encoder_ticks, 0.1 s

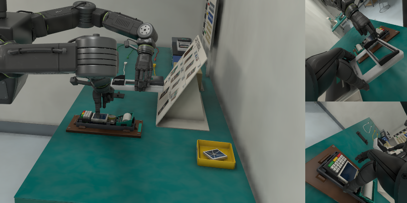R joints 103 26 -113 124 71 -35 25, 364 54 64, 5 0 -100, 13 99 1, 77, tips 13 -5 105, 20 84 105, 5 83 106, -9 34 51, -19 34 47. L joints 102 52 -108 90 134 -67 -71, 501 194 114, -4 -1 -100, 12 99 -1, 74, tips 14 6 105, 18 -82 106, 3 -80 106, -11 -80 104, -24 -89 85. Torso joints 582. Base. Camera 382 -1179 568, 12 93 -35, 99 -10 8
3216,2340,764,3464,2851,1653,2336,77,13,-5,105,20,84,105,5,83,106,-9,34,51,-19,34,47,3213,2640,818,3069,3574,1281,1245,74,14,6,105,18,-82,106,3,-80,106,-11,-80,104,-24,-89,85,582,0,0,2048

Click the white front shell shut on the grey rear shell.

3263,2408,764,3507,2936,1651,2267,77,13,-6,105,20,84,105,5,84,105,-9,34,53,-18,32,48,3213,2640,818,3069,3573,1281,1245,58,13,-38,102,17,-61,108,4,-62,104,-10,-73,104,-24,-87,86,582,0,0,2048
